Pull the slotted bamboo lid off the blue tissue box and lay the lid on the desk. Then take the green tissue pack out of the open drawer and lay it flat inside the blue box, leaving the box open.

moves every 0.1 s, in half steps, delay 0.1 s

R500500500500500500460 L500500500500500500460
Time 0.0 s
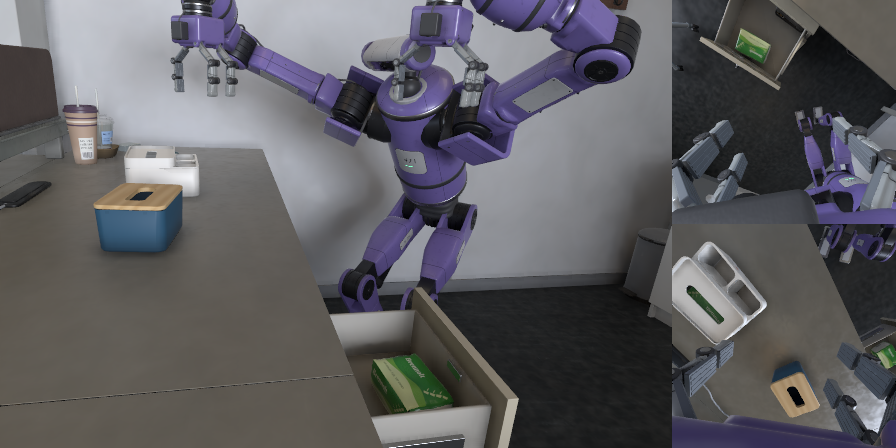C518 R423515524500600500585500448128e428486602 L548510474500600499415501553128e625482477

R499502494500508500460 L486506500500498504460
R500506482500520500460e498506482 L466518498501494510460e489512489
R499512468500536500500 L441532494504488516460e480520482
R499518456500552500460 L417544493507484523460e480520482
R500518448500558500463 L405548494507480527460e478516484
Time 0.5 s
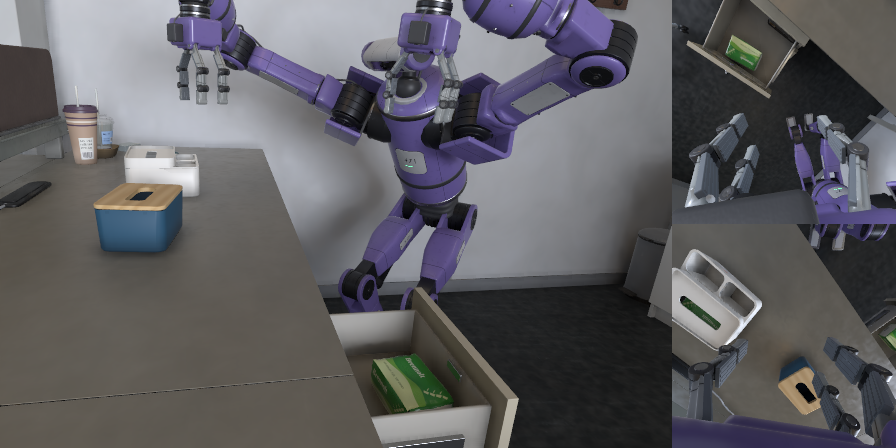C518 R423517519500600500572500431091e427487598 L538515473491600501412492547090e623484475

R500518448500560500500 L403550494505480530460e480516486
R498518448500560500500 L403552492505480530460e480518486
R498520448500562500500 L403550492505480530460
R500520448498562502500 L401548493505480532460
R500518448498560502500 L401548493505480532460
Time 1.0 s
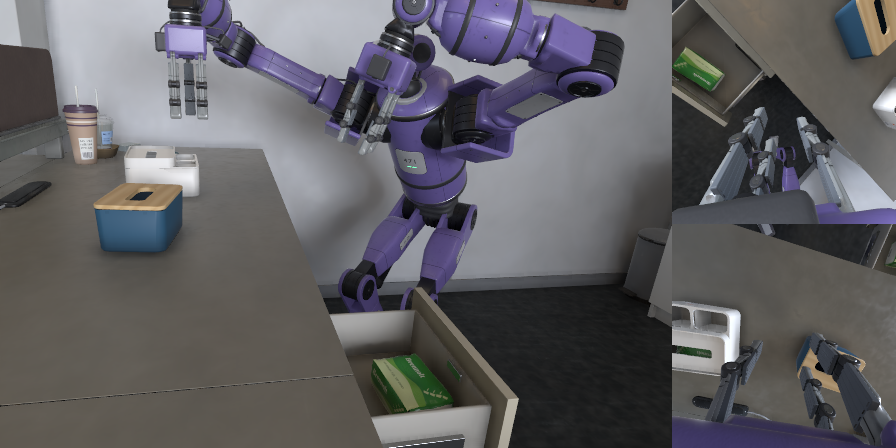C518 R423522505501600501522501402064e429486586 L511529472465594503410466529034e616489470

R500518448498560500500 L403550492505480530500
R498520448500560500500 L403550492505480530500e468520485
R498520448500560500500 L403550492505480532500
R500518448498560500500 L403548492505482532500
R500518448498562500500 L403550492505482530500
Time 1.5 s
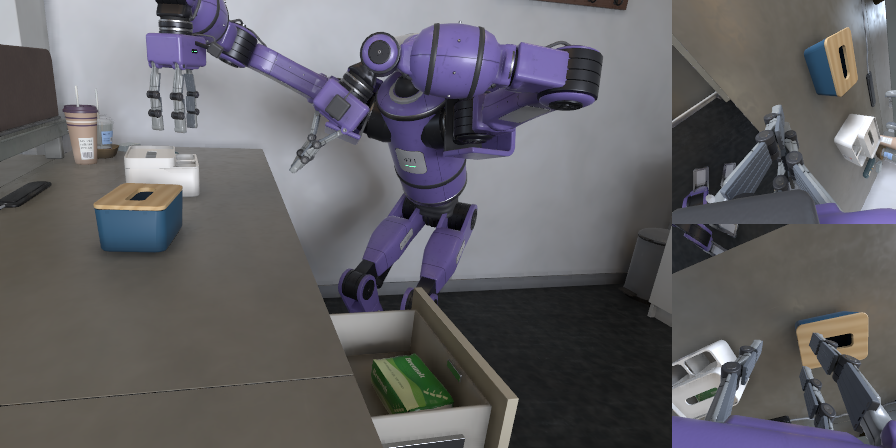C518 R423527491500600501470501405064e433485572 L486541470443582500418444512000e606495466

R498518448498562502500 L402550491505480530500
R498520448500560502500e526500447 L407550492505480530500
R500520448500560500500 L411548492505480530500e445542490
R500520448498560500500 L421544493504486522500e443538494
R499524452498560502500 L435540493501494512500
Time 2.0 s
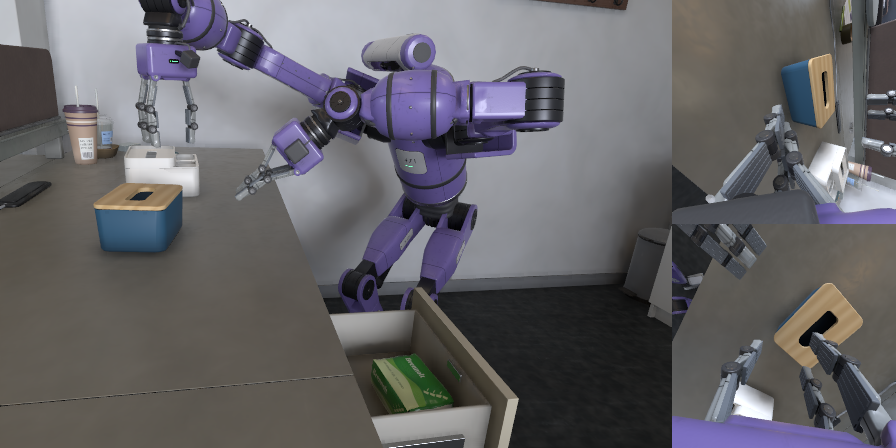C518 R423532477501600501422501438064e440487558 L460555468425565492435424495000e590506462

R500528460500560502500 L443540494
R500530466498558502500 L445540492
R499538470498542500500 L451534493
R499548474500518500500 L463528494
R500550482500504500500 L479516496
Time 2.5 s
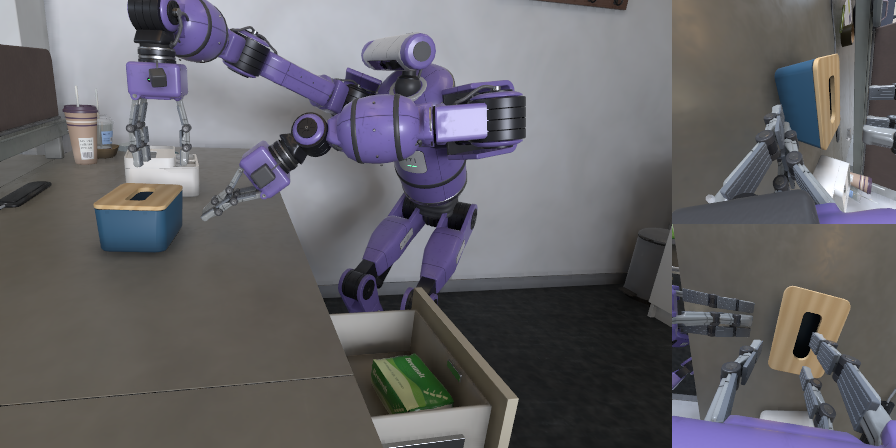C518 R422542465501600500401501487064e445491546 L443566467422562491439421492000e576515462

R501540490 L492506497
R500524498
hold
R500502500
hold
hold
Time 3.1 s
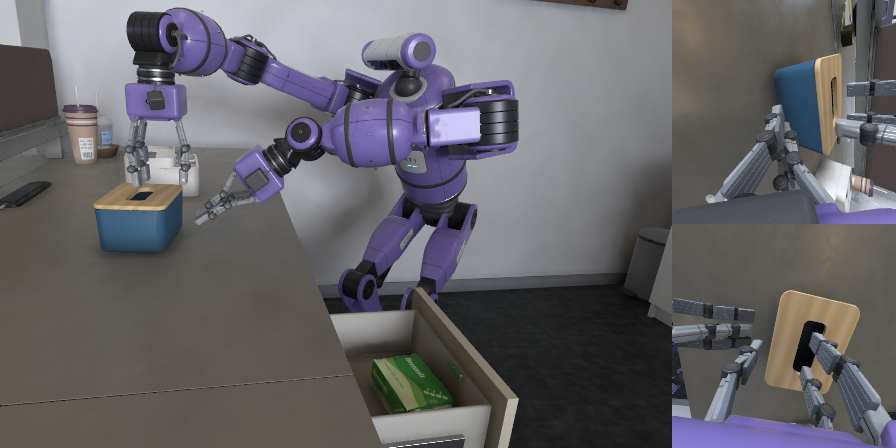C518 R422550463500600500401500488064e445495544 L441568466422561491439421493000e573516463

hold
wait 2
R500514500 L492504499
R500528500 L482508498
R498534498 L472512497
R498526498 L467512496
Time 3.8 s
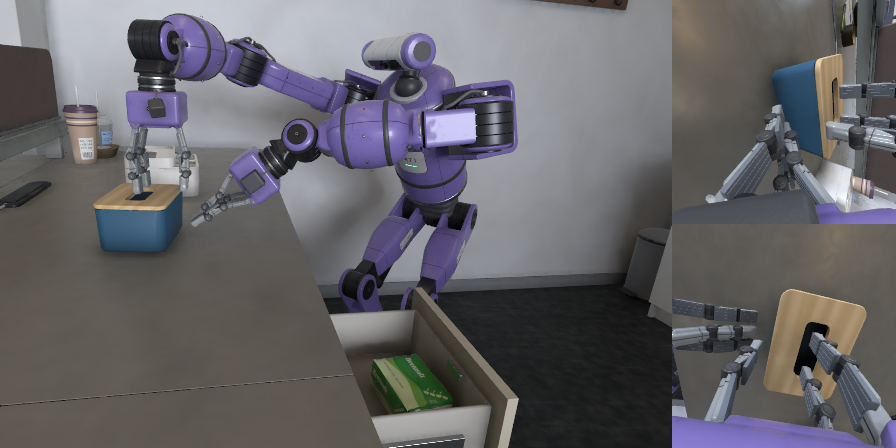C518 R422553464500600500401500488064e444497545 L439569466422561491439421492000e571517463

R500514500 L474508497
L484506498
L492502499
R502500500
hold
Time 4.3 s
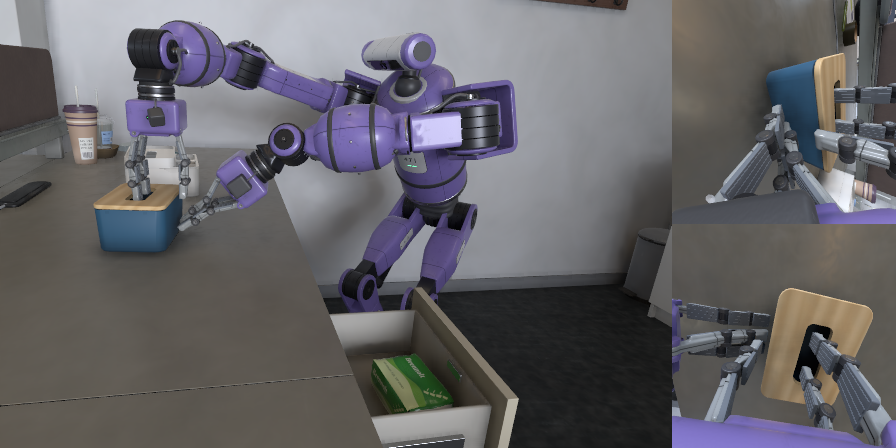C518 R422556463500600500401500488064e444498545 L433571465422562491439421493000e565519464

R500500500500500500466
hold
hold
hold
hold
hold
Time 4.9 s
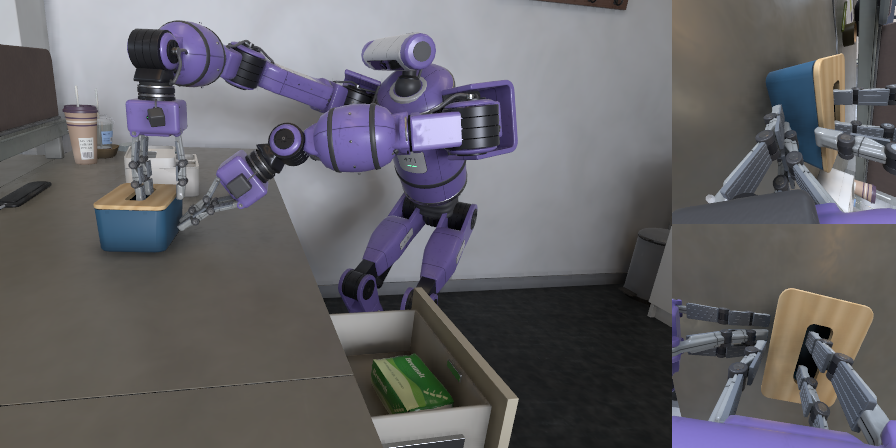C518 R422556463500600500401500488045e444498545 L433571465422561491439421493000e565519464

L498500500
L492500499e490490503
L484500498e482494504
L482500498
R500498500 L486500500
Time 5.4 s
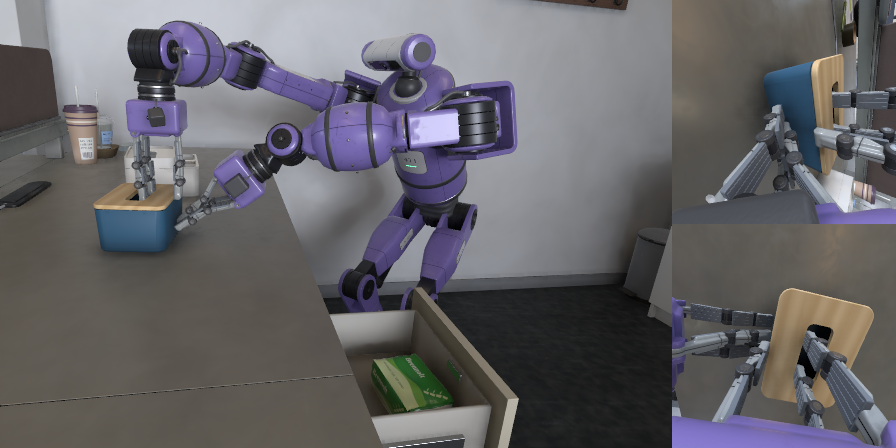C518 R422556463500600500401500488043e444499545 L432571464422561491439421493000e563518465

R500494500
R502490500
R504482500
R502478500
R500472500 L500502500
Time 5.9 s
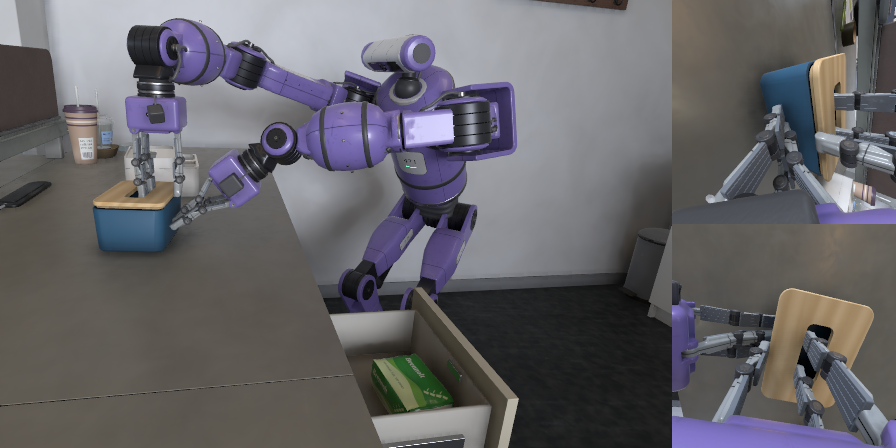C518 R422554463501600500401501488043e444498545 L430570464422561491439421493000e561518465

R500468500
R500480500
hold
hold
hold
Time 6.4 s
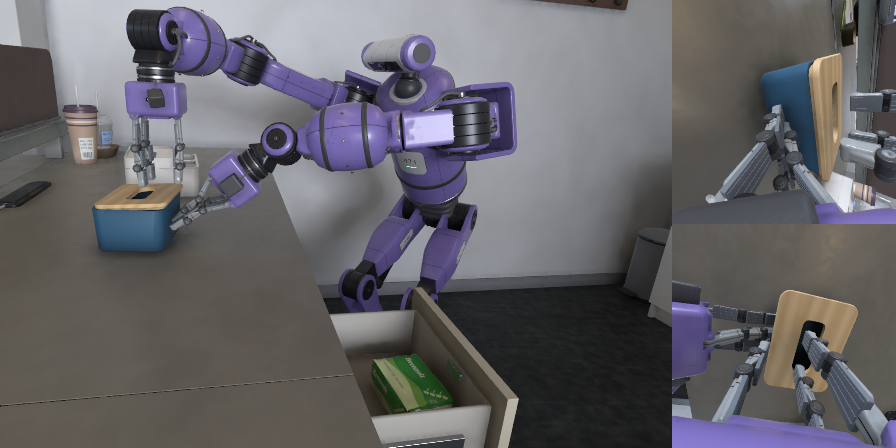C518 R422549463500600500401500487044e445496544 L430571464422561491439421493000e561518465

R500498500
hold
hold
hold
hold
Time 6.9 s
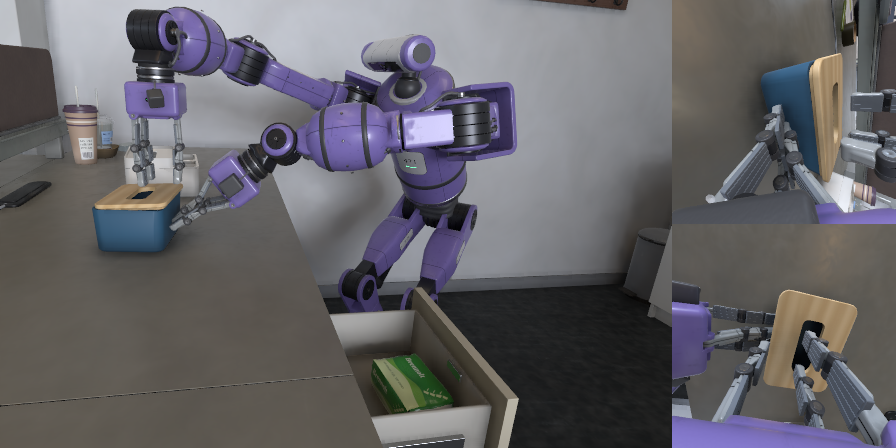C518 R422549463500600500401500488042e445496544 L430571464422561491439421493000e561518465

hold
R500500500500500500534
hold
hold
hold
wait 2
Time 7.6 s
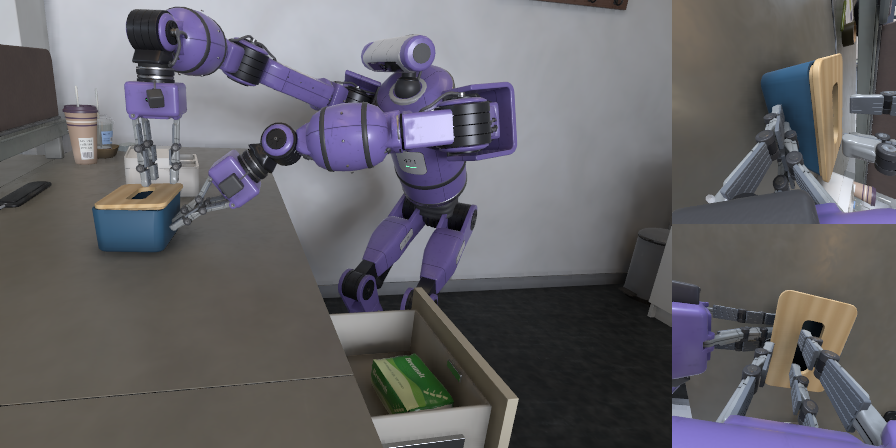C518 R422549463500600500401500487036e445496544 L430571464422561491439421493000e561518465

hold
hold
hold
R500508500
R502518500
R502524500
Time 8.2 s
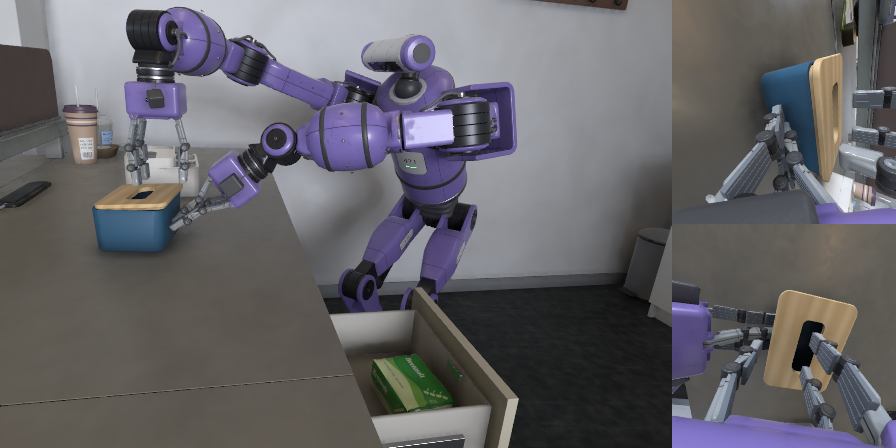C518 R422549463500600500401500488064e445496544 L430571464422561491439421493000e561518465

R500524500e496504504
R500522500e498500504
R500518498
R500512500
hold
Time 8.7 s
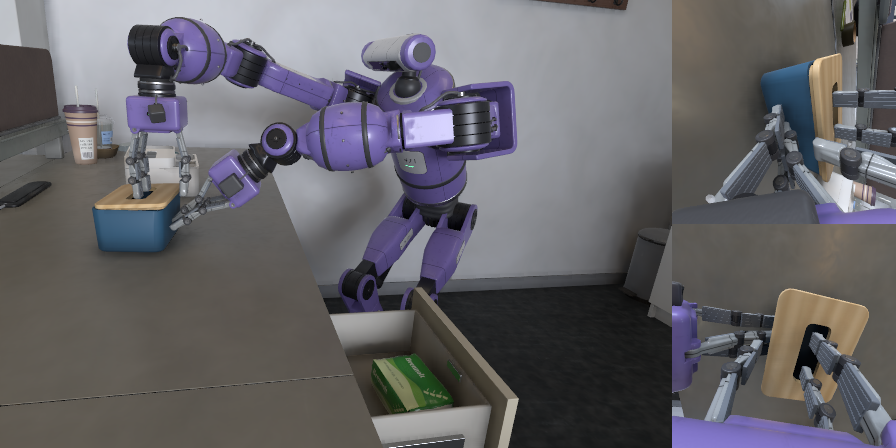C518 R422555463500600500401500488064e444497544 L430571464422561491439421493000e561518466

hold
R502498500500500500466
hold
hold
hold
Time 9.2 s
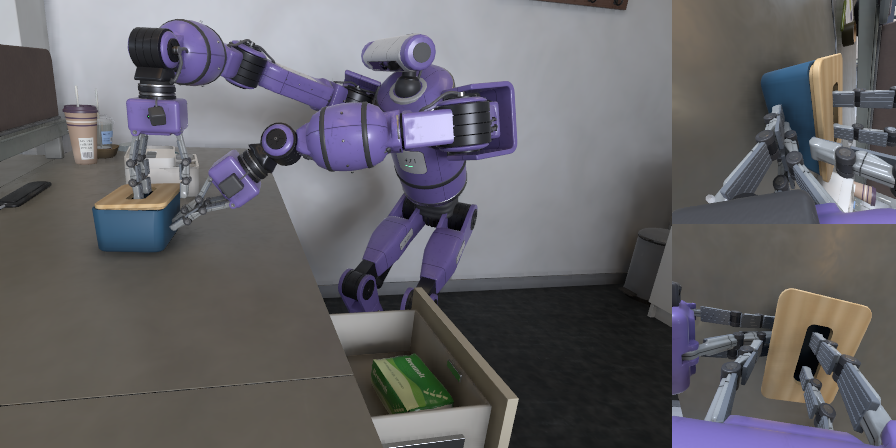C518 R423556463500600500401500488064e444498545 L430571464422561491439421493000e561518466

hold
hold
hold
hold
hold
R500494500
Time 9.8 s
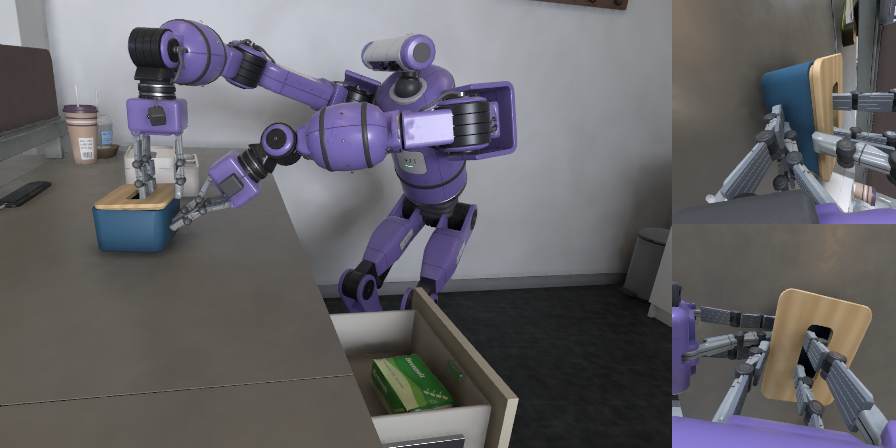C518 R423556463500600500401500488043e444498545 L430571464422561491439421493000e561518466

R500484500
R500470500
R500460500
R500468500
R500486500
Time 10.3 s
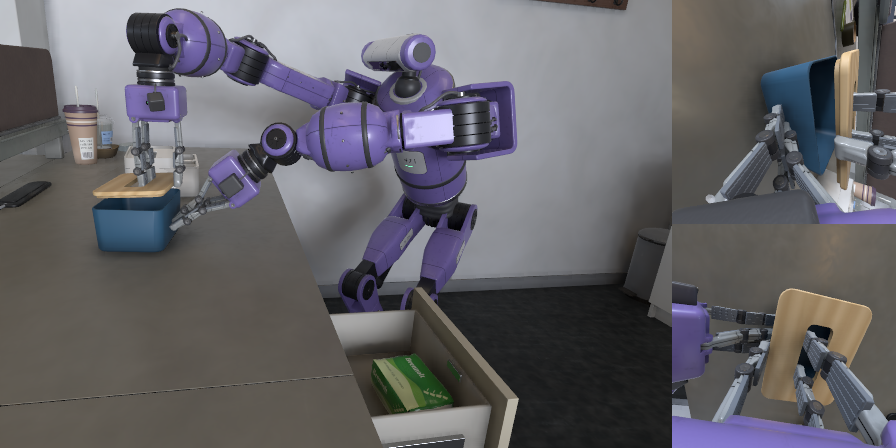C518 R423550463501600500401501488043e445496544 L430571464422561491439421493000e561518466

R498498500500500502500
hold
hold
hold
R508498519 L516486502
R520498540 L537470504
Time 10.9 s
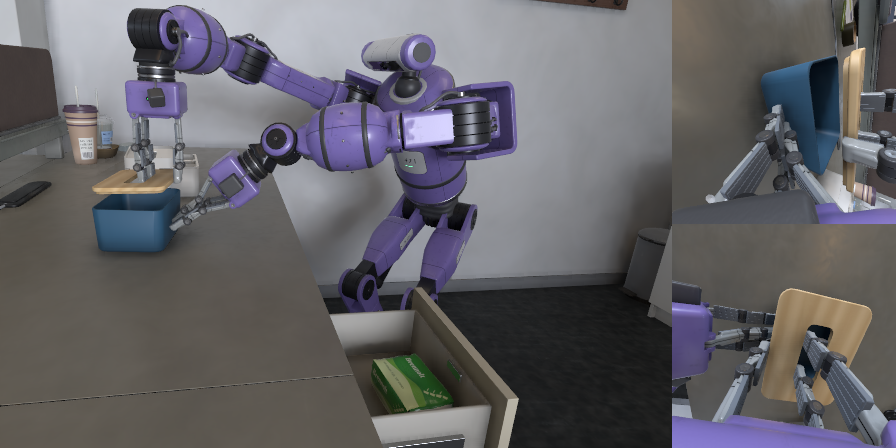C518 R422548463500600500401500487043e446495544 L430571464422561491439421493000e561518466

R533494567 L559450508
R541494584 L575440508
R544494594 L584440499
R546494594 L589446490500502498500
R546496594e473486587 L594458478500506496500e592464498
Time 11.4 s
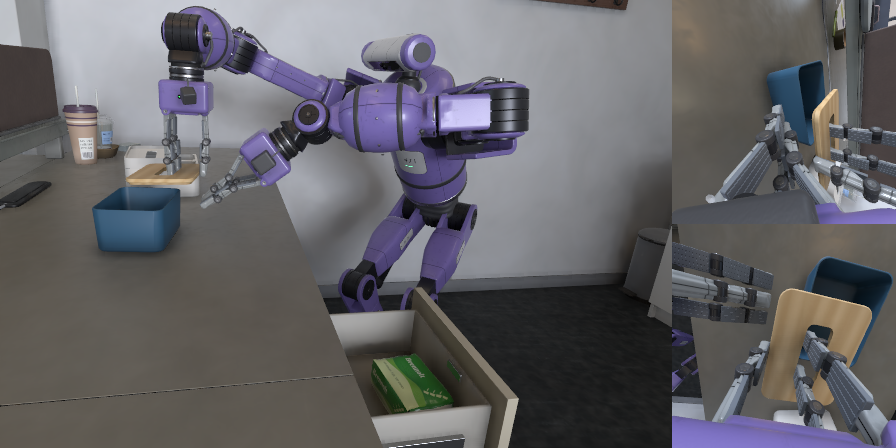C518 R430548479499600499401499487043e434489566 L444559465421561490440421493000e579510462

R546496594e475498585 L593466468500510496500e593470502
R544496594502500498500e475514583 L592476460501510494500
R542500592e480514579 L592482454501508494500
R541516584 L593482450500508496500
R538534572e486526556 L595482449500510496500
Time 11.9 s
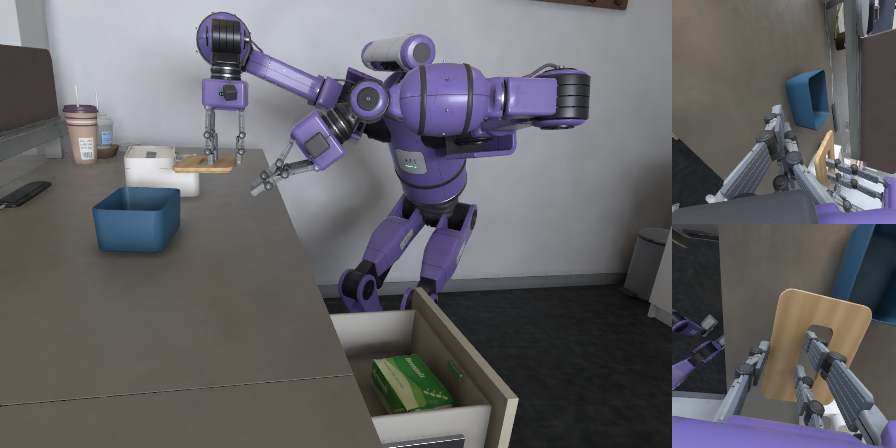C518 R444547507499600499401499488043e427490590 L472549456423564495436423497000e604505463

R523558548 L593484450499510494500
R509576523 L591484450499510494500
R503584508 L591484450500510496500
R502580502 L593482450500508496500e557494524
R500566502 L593482450500508496500
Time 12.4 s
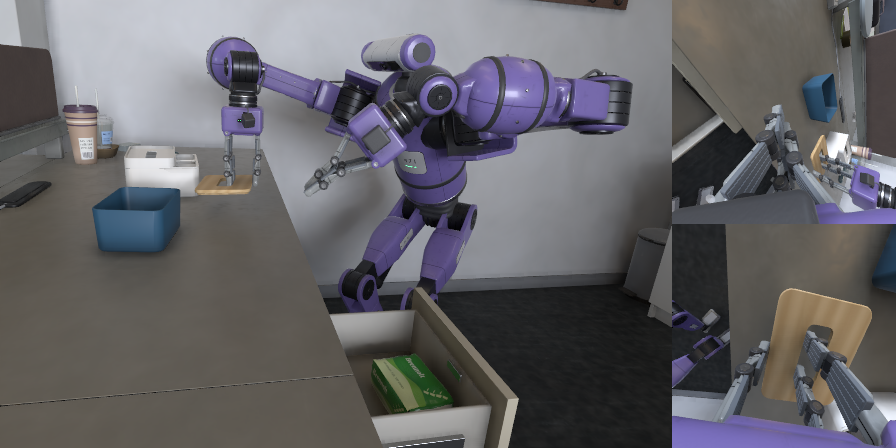C518 R449561518500600500401500487043e424497599 L495545444426567500433426503000e624506468

R500548502 L593480450498508496500
R500534500 L593484450497508494500
R500522500500500500521 L593482450499510494500
R500512500 L593482450499510494500
L593484450500508496500
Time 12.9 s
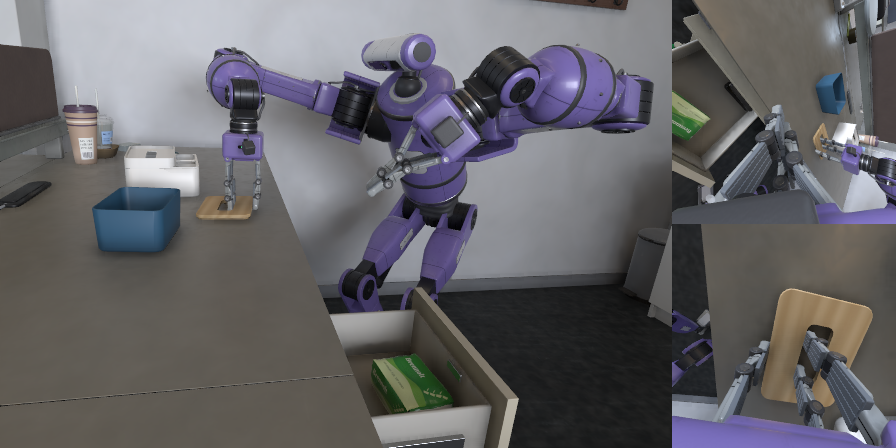C518 R450576518500600500401500488043e423500597 L523539429429570505431429510000e636505474

L591484450500508496500
L593484448499508494540e505492506
L593482450497508494540
L593480452498508496540
L593482450500508496540
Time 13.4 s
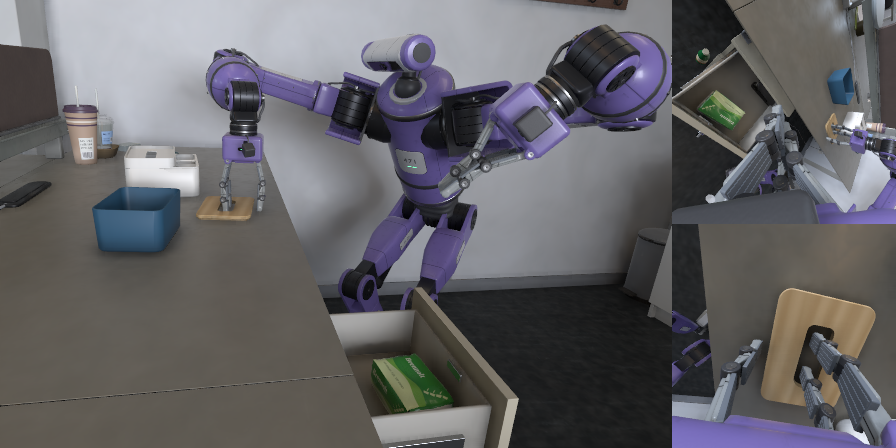C518 R450577518500600500401500488064e423501597 L549535415432573510429432517000e640504477

L591484450499508494540
L587486452499508494540
L580484455498508496536
L559488467498506496500
L536494478500504496500
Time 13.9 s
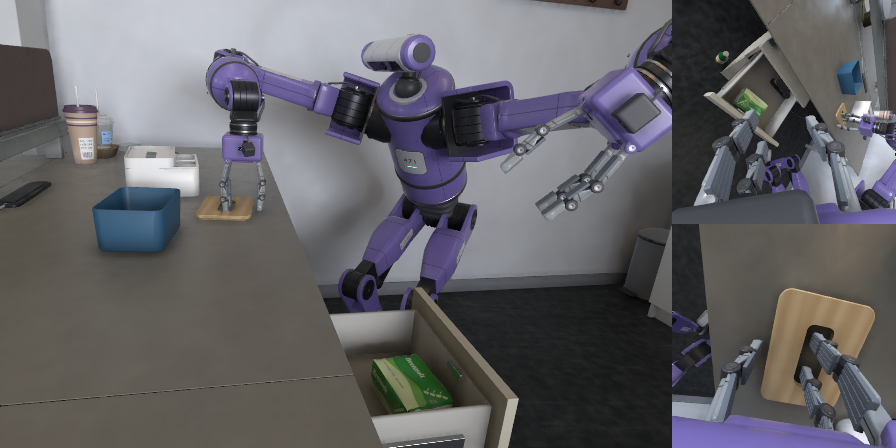C518 R450577518500600500401500488064e423501597 L572530403436575514428434522067e633505473

L517498490e481510488
hold
hold
R500500500 L498500498
hold
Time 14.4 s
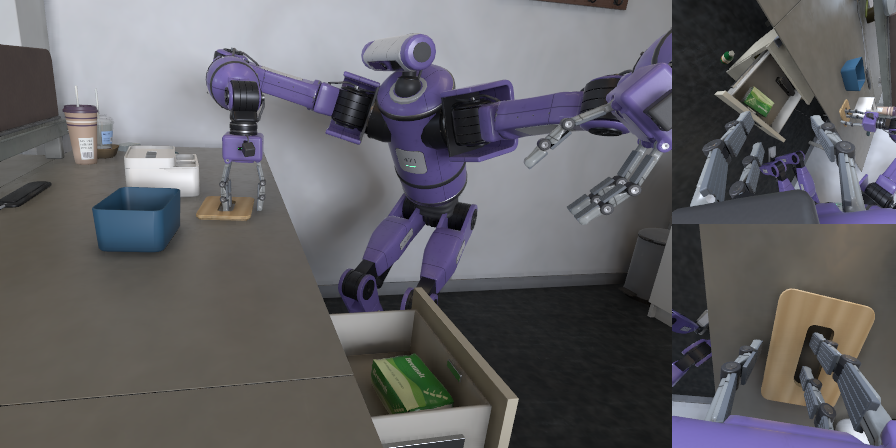C518 R450577518500600500401500488064e423500597 L579529400437576515427436524081e629506470

hold
R500480500
R502456498
R507434491498498498500
R518422482496496496538e508474495
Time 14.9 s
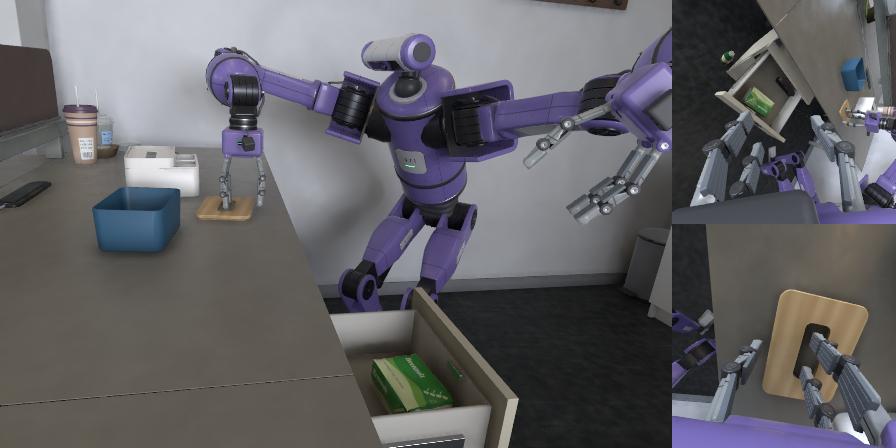C518 R450572518500600500401500488064e423499598 L579529399437577515427436524081e629506470

R538432460496496496500e510470467
R560452439496496496500
R570474426498496496500
R574490422498496496500
R574498422496496496500e527486413
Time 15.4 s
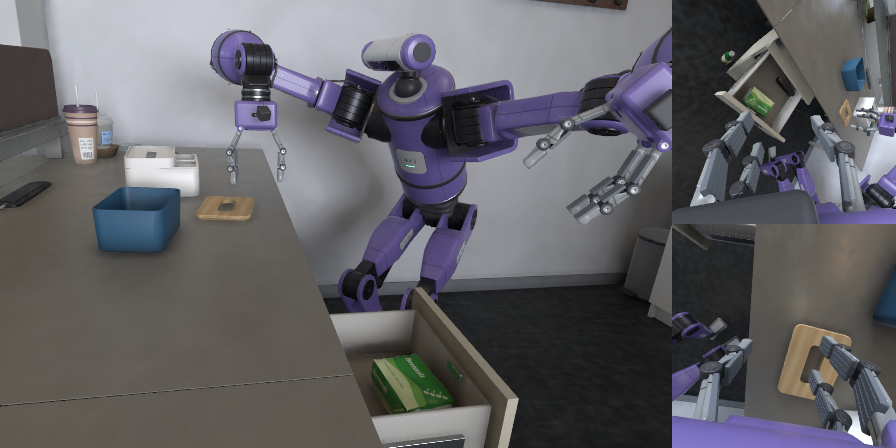C518 R460557508503600496401503484090e426493586 L579529399437577515427436524081e629506470

R576500423494496497500
R576498421494496497500
R576498421496496496500
R574498422495496494500
R574498422493496495500e548496424
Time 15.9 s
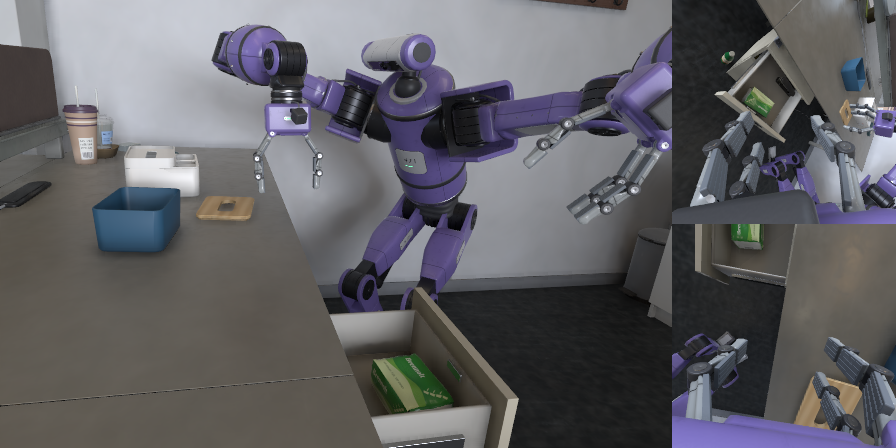C518 R482556484507600493402505480102e436492561 L579529399437577515427436524081e629506470

R574498422494496497500
R576498421494496497500
R576500421494496497500
R574500422494496497500
R574498422494496497500
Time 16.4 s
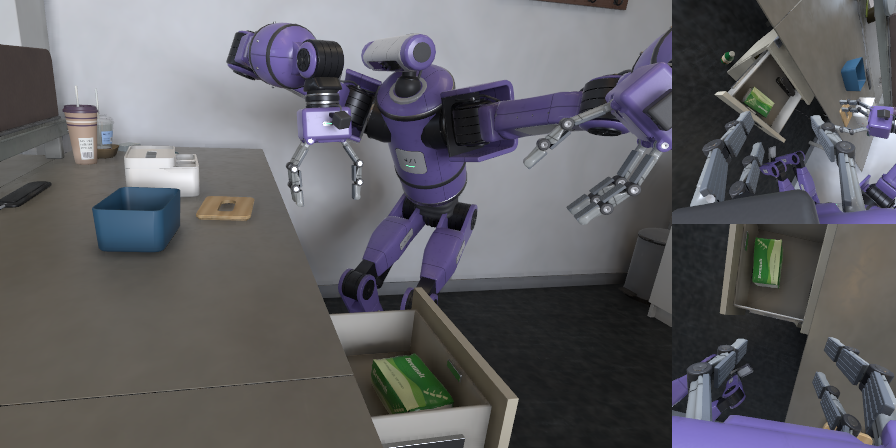C518 R501555465511599490403508476102e451493539 L579529399437577515427436524081e629506470

R574498422494496497500e574508442
R572498420494496497500e581508445
R572498420494496497500
R574500420494496497500
R574510422492496497500
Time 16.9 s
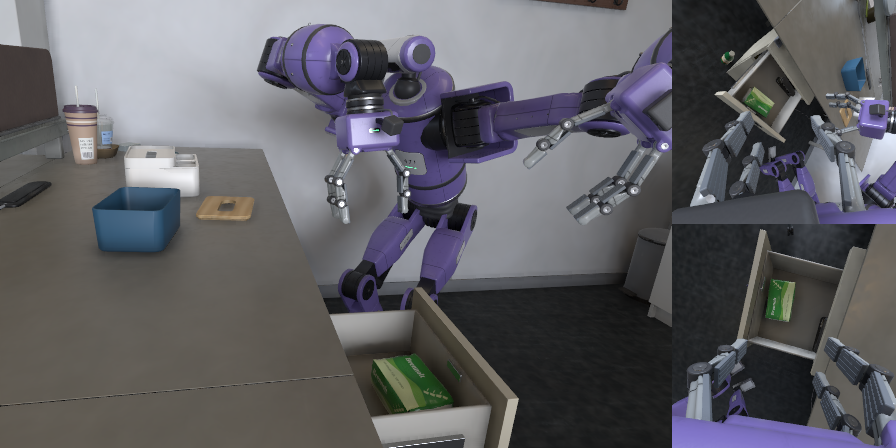C518 R522555443514598488405510472102e473496522 L579529399437577515427436524081e629507470

R568530426492496497500
R559550433491496495500
R543576451491496495500
R525596469492496497500
R508604485494496497500
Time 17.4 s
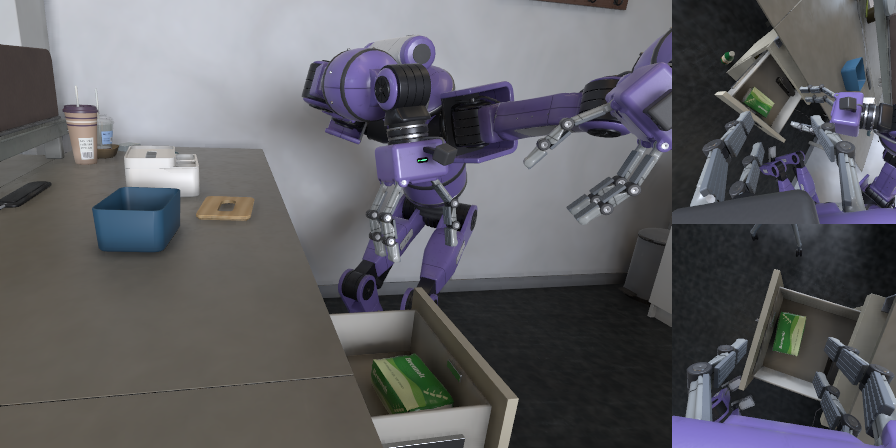C518 R541565423520597483407513467102e498508512 L579529399437577515427436524081e629506470

R499604494
R496604498496500498500
R498602500
R498598500498500500500
R498590498
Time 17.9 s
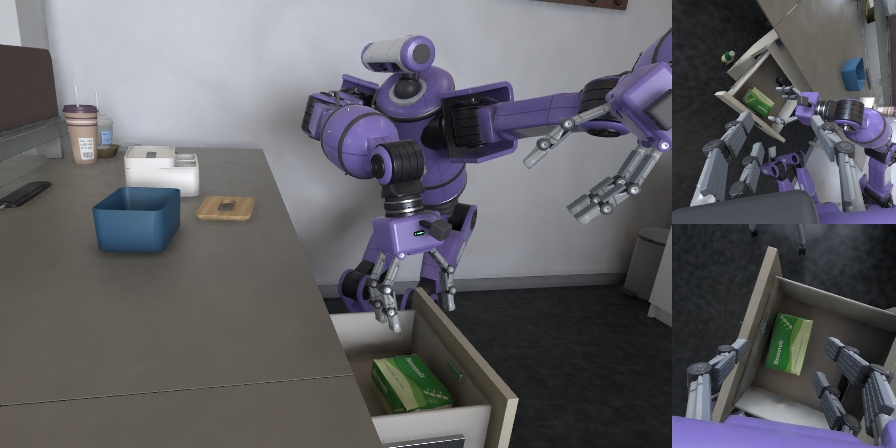C518 R543594421522596481408514465102e497524510 L579529399437577515427436524081e629506470

R500570500
R498544500
R498520500
hold
hold
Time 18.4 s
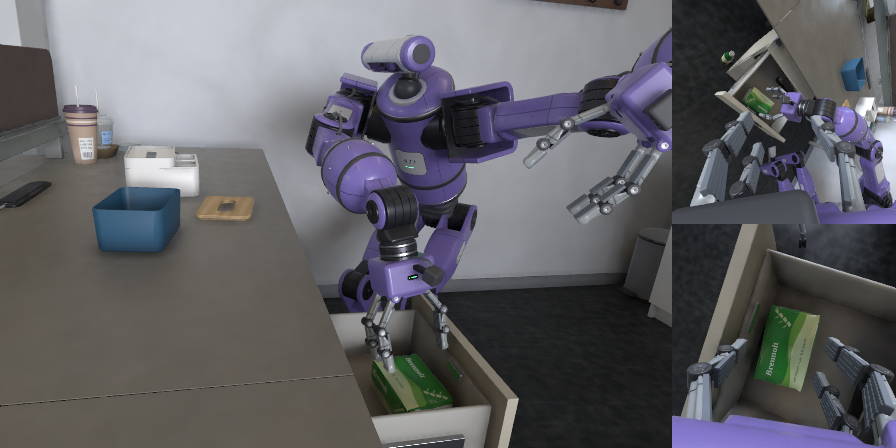C518 R543610421522596480408514464102e500534511 L579529399437577515427436524081e629506470

R496514498
R494532499500498500500
R496544498
R498544498e526526503
R500544500
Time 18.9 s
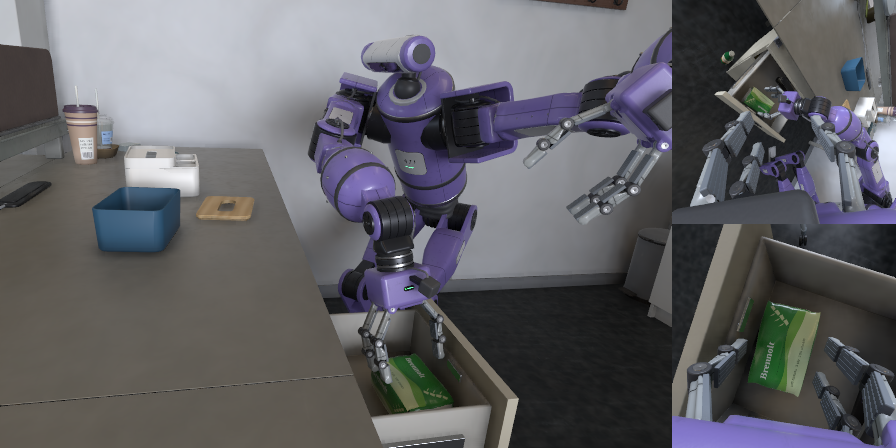C518 R541616421522596481408514464102e502538511 L579529399437577515427436524081e629507470

R500542500498500502500
R498530500497504510500
R496512500494506517500
R498500502494504517500
R496500502495504513500
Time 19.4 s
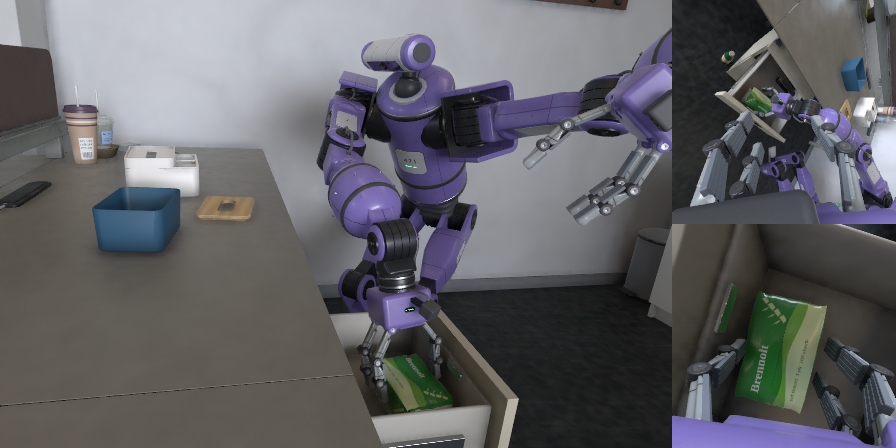C518 R541625421515596478406507465102e506542511 L579529399437577515427436524081e629506470

R500502500497502508500
hold
R500500500500500500500
R498500500500500500460
R500502500500500500460
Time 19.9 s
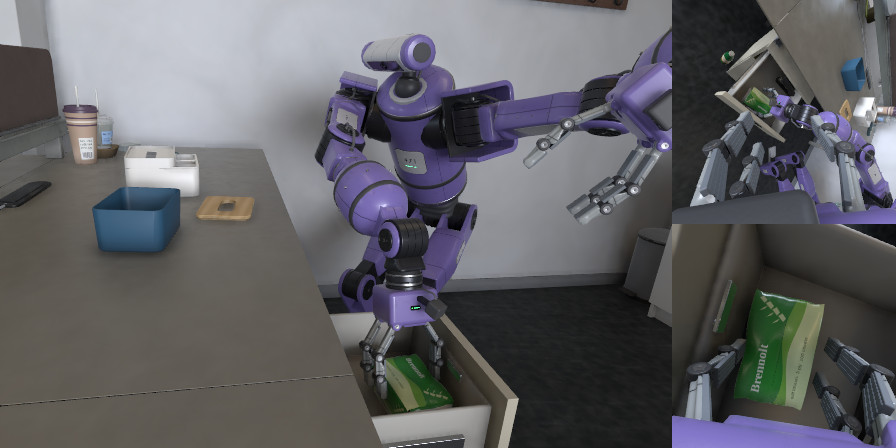C518 R541625421509597475406500467102e506540511 L579529399437576515427436524081e629506470

R500502500500500500460
hold
R498500498500500500463
hold
hold
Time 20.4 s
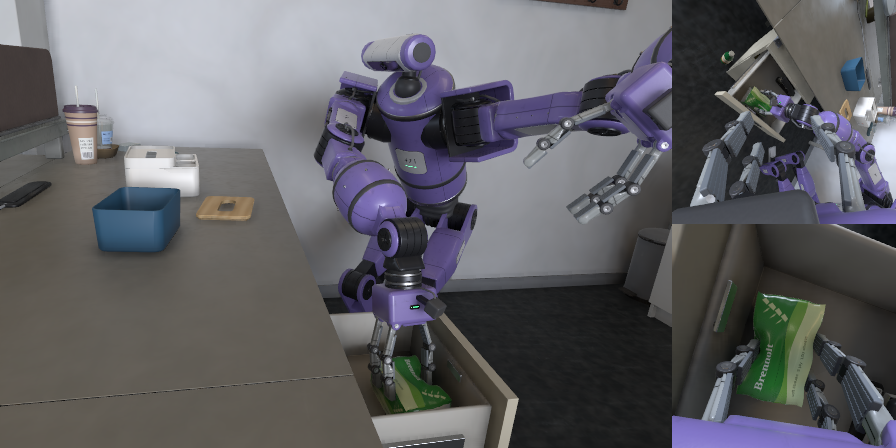C518 R541624421509596475406500467066e505540511 L579529399437576515427436524081e629506470

hold
hold
R502506502500500500494
hold
hold
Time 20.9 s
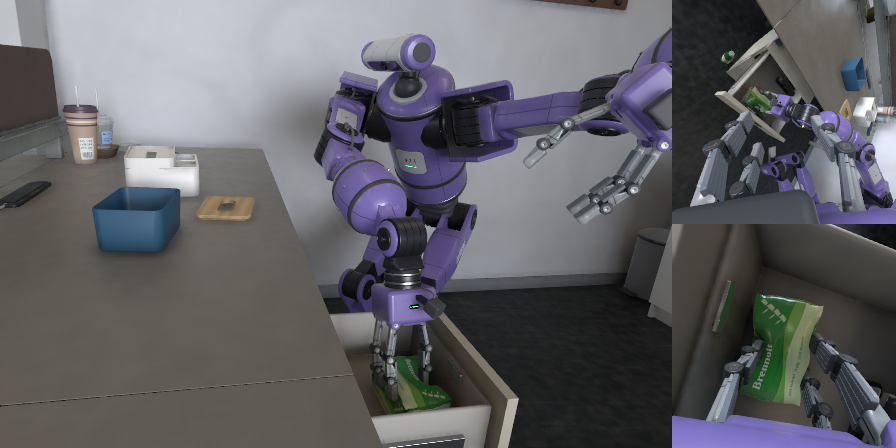C518 R541624421509596475406500467059e505540511 L579529399437577515427436524081e629506470

hold
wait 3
R502490500
R502472500
R502448500
R500426500500500500508
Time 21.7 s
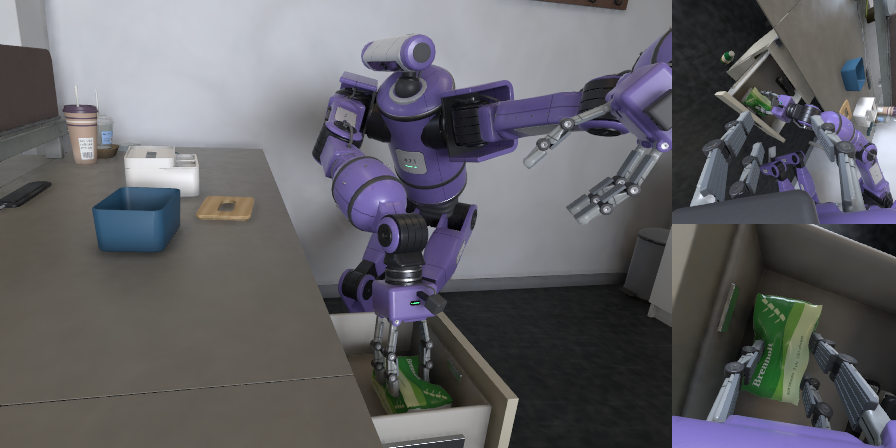C518 R541622421509597475406500467058e504538511 L579529399437576515427436524081e629506470

R500408500
R500398500
R500392500
R500390500502502500506
R500392502
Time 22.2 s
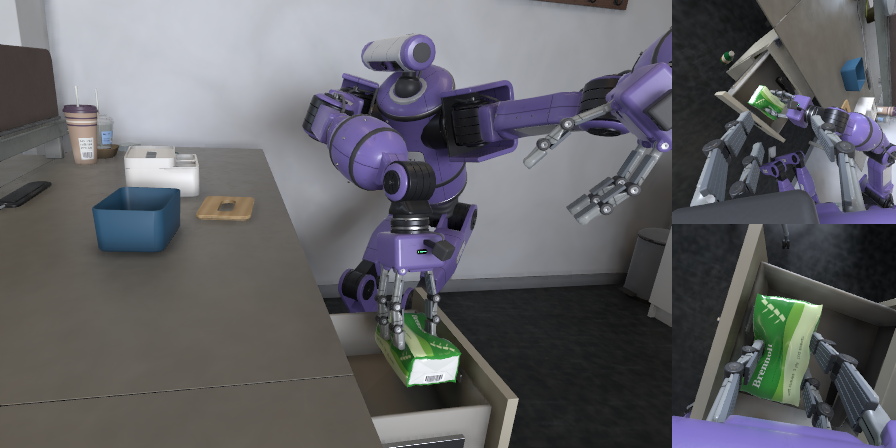C518 R541597421509596475406500467059e498522510 L579529399437576515427436524081e629506470

R500392500500502500500
R500392500500504500500
R500392500
R494392501502504500500
R488394503
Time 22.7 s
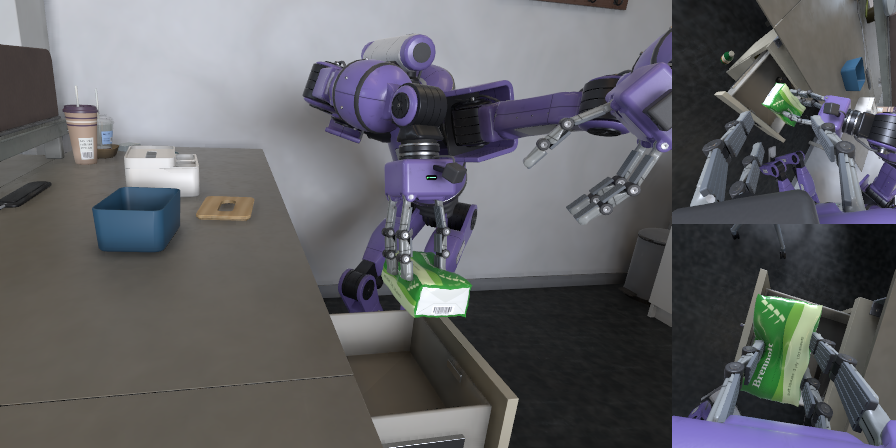C518 R541567421508596475405500469058e498506512 L579529399437576515427436524081e629506470

R475400509500504500500
R457408515500504500500
R434424521500504500500
R418444527500504500500e435458527
R407466530500504500500
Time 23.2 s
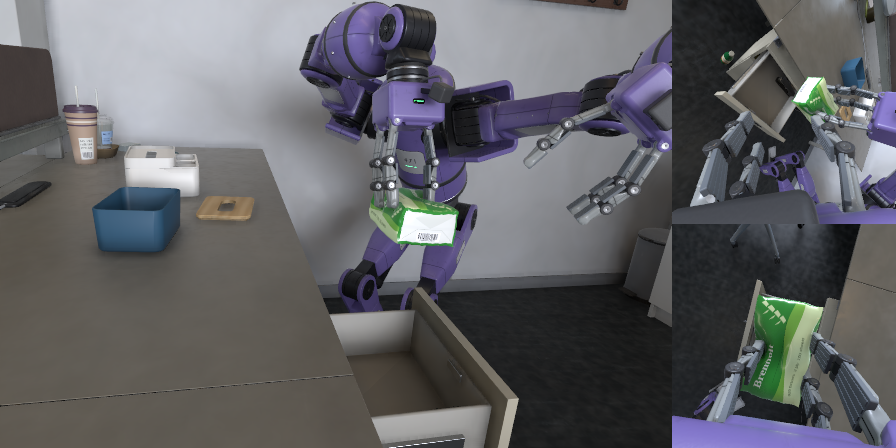C518 R533542424507597475404500473058e493492516 L579529399437576515427436524081e629506470

R401482533502504500500
R397496533502504500500
R397500533502504500500
R397500533502504500500
R399500533
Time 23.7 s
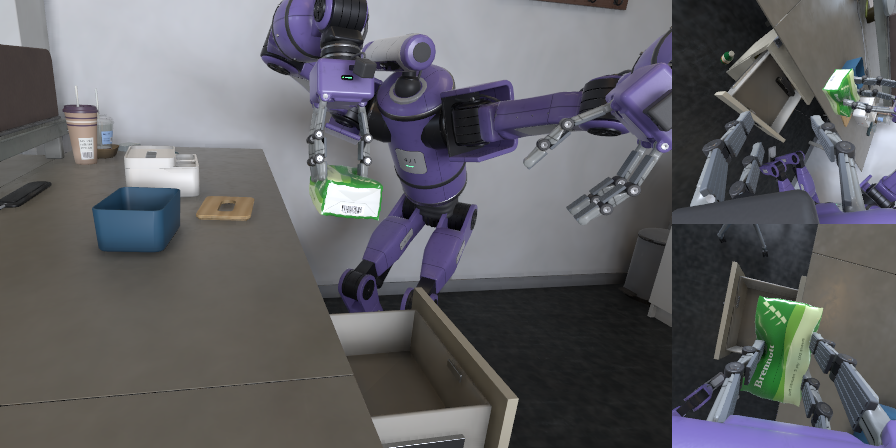C518 R507536432506596474403500476058e470488527 L579529399437576515427436524081e629506470

R399500533500504500500
R397500533500504500500e443498546
R397502533502504500500
R399500533
R399500533500504502500
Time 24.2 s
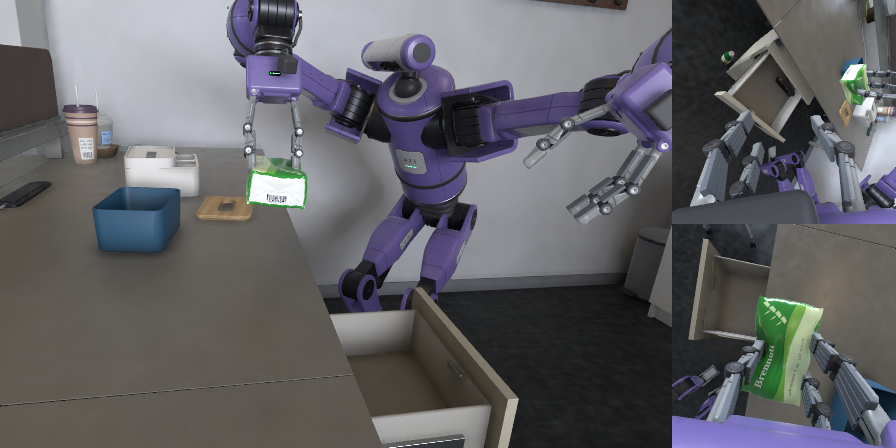C518 R476536443506597474402501480058e453488540 L579529399437576515427436524081e629506470

R399500533
R399500535500504500500
R397500533
R397500533500504500500
R399500533e477502533
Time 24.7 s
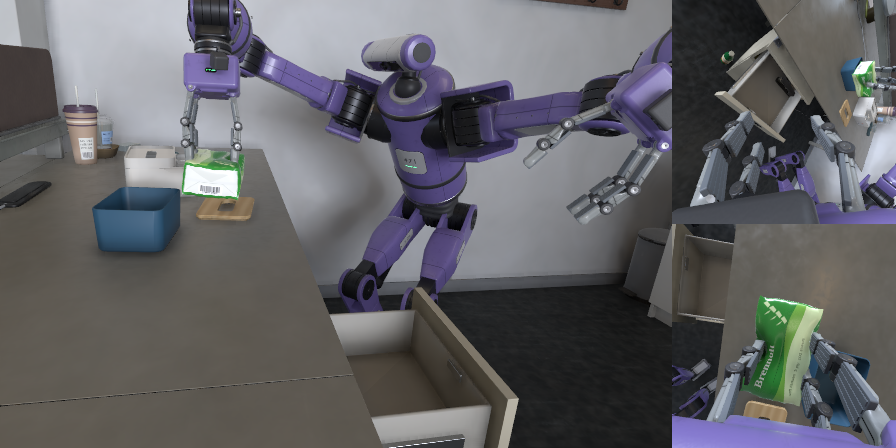C518 R447536452505597474401501483058e442492551 L579529399437576515427436524081e629506470

R399500533500504502500
R399500533500504502500
R403506533500504500500
R412510528500504500500 L500500500
R440516519
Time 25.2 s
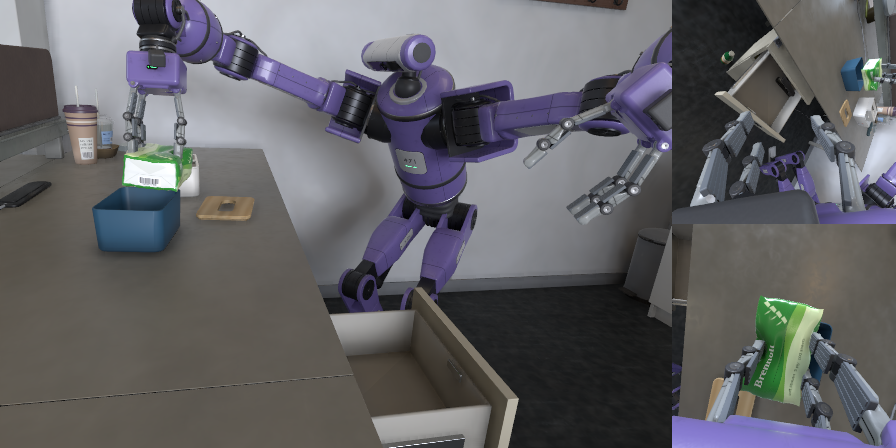C518 R420537461504596474401501486058e436494558 L579529399437576515427436524081e629506470

R469520511
R488512503
R498502500500502502508
hold
R500500500500500500500
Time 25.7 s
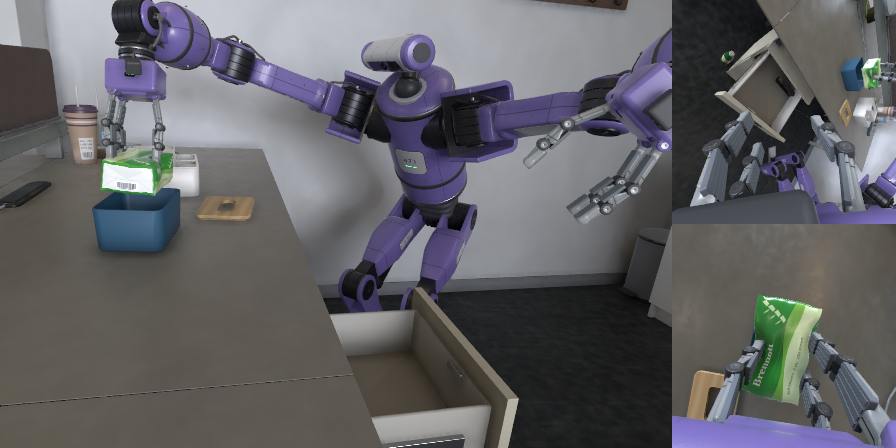C518 R411540464503597474401500488058e435496559 L579529399437577515427436524081e629506470

hold
R500500500500500500506
R502498500500500500500
hold
hold
